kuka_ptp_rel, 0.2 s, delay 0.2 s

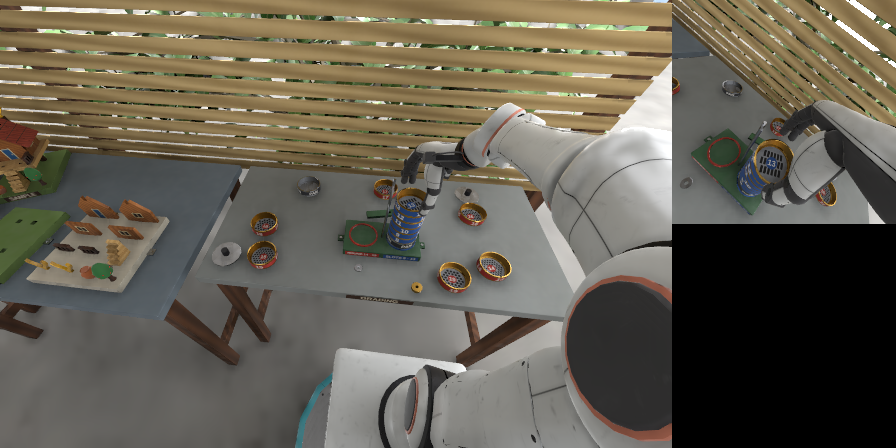R joints 10 -8 121 21 44 -56, 557 13 238, -2 10 -99, 97 26 1, 101, tips 22 5 177, 34 127 178, 9 127 178, -14 56 89, -31 56 82. Torso joints 475. Base. Camera 17 166 736, 63 8 -77, 12 -99 0

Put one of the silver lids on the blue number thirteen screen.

PTP_REL {A1 2.04, A2 1.66, A3 -1.65, A4 0.44, A5 0.75, A6 -1.79}
GRIP(75.9)
SET_thumb({thumb_x -0.4, thumb_y 7.8, thumb_z 0.0})
SET_index({index_x 0.5, index_y -8.0, index_z 0.0})
SET_middle({middle_x 0.0, middle_y -8.3, middle_z 0.0})
